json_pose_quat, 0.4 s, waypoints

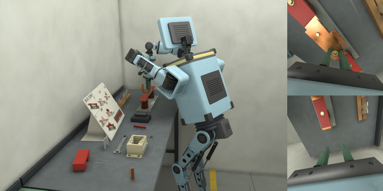R 612 -158 247, 1 1 -100, 86 52 1, 38. L 469 16 136, 0 0 -100, 93 -37 1, 26. Base. Camera -1003 1587 724, 67 -68 -29, -72 -69 -4
{"right": {"position": [0.612, -0.158, 0.247], "rotation": [0.002, 0.491, 0.871, 0.007], "gripper": 0.038}, "left": {"position": [0.469, 0.016, 0.136], "rotation": [0.003, 0.827, 0.562, 0.001], "gripper": 0.026}, "base": [0.000, 0.000, 0.000]}

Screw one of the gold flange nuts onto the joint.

{"left": {"gripper": 0.022}}
